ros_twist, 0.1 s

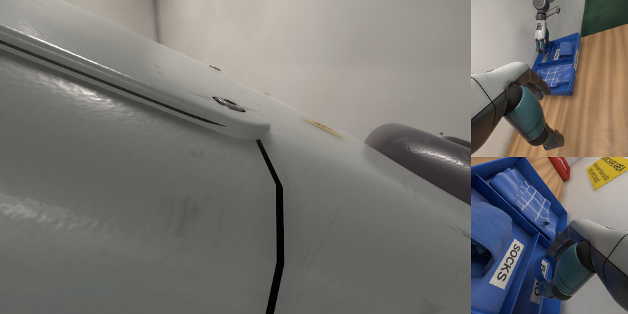R 844 -151 77, 34 0 -94, 10 99 4, 54, tips 21 20 153, 30 95 155, 6 94 155. L 579 309 231, 0 0 -100, -57 82 0, 86, tips 21 -4 153, 30 -111 155, 6 -111 155. Base. Camera 275 -446 477, 55 76 -36, 81 -58 1

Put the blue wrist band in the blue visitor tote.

right_twist: {linear: {x: 0.027, y: 0.003, z: -0.062}, angular: {x: 0.00, y: 0.00, z: 0.00}}
right_gripper: {position: 0.039}
right_thumb: {thumb_x: 0.000, thumb_y: 0.000, thumb_z: 0.000}
right_index: {index_x: 0.000, index_y: 0.000, index_z: 0.000}
right_middle: {middle_x: 0.000, middle_y: 0.000, middle_z: 0.000}
left_twist: {linear: {x: 0.000, y: 0.000, z: 0.000}, angular: {x: 0.00, y: 0.00, z: 0.00}}
left_gripper: {position: 0.087}
left_thumb: {thumb_x: 0.000, thumb_y: 0.000, thumb_z: 0.000}
left_index: {index_x: 0.000, index_y: 0.000, index_z: 0.000}
left_middle: {middle_x: 0.000, middle_y: 0.000, middle_z: 0.000}
cmd_vel: {linear: {x: 0.000, y: 0.000}, angular: {z: 0.00}}
